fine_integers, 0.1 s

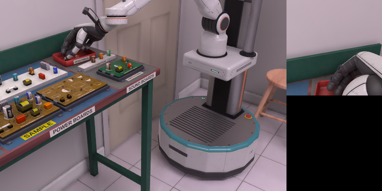R 821 -265 854, 59 -24 -77, -35 -94 2, 26, tips 21 43 176, 34 90 178, 9 90 178, -14 57 94, -30 56 84. Camera 1552 881 1377, -64 -60 -48, -69 72 1
82110,-26460,85438,27864,-4948,10015,2587,2136,4276,17637,3359,9010,17816,895,8977,17759,-1375,5720,9382,-3025,5561,8428

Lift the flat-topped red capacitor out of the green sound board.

81973,-26382,86126,27870,-4950,10012,2644,2145,4201,17643,3352,8987,17810,898,8968,17762,-1377,5732,9410,-2994,5562,8428
